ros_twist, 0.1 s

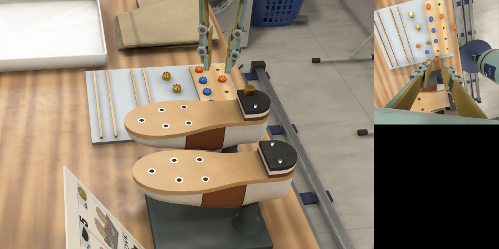R 520 -242 1061, 0 2 -100, -93 35 1, 33. Base. Camera 818 810 1737, -17 -77 -62, -98 18 5

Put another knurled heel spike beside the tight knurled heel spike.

twist: {linear: {x: 0.043, y: -0.126, z: -0.088}, angular: {x: 0.01, y: 0.00, z: 1.38}}
gripper: {position: 0.033}
cmd_vel: {linear: {x: 0.000, y: 0.000}, angular: {z: 0.00}}
